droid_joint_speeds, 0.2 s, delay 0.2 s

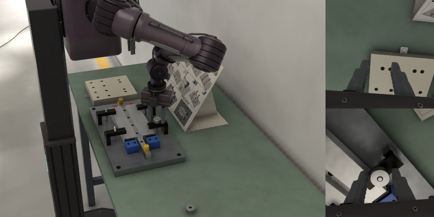R joints 70 32 -112 122 -70 -32 126, 253 -96 92, 0 0 -100, 79 -61 0, 39. L joints 78 96 -102 121 -68 -11 -68, 301 411 166, 0 0 -100, 0 -100 0, 36. Torso joints 915. Base. Camera -199 -1433 963, 29 81 -50, 94 -33 0

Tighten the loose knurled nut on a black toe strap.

[0.24, -0.11, -0.27, 0.04, 0.21, 0.06, -2.02, 0.65, 0.00, 0.00, 0.00, 0.00, 0.00, 0.00, 0.00, 0.67, 0.000, 0.000, 0.000, 0.00]
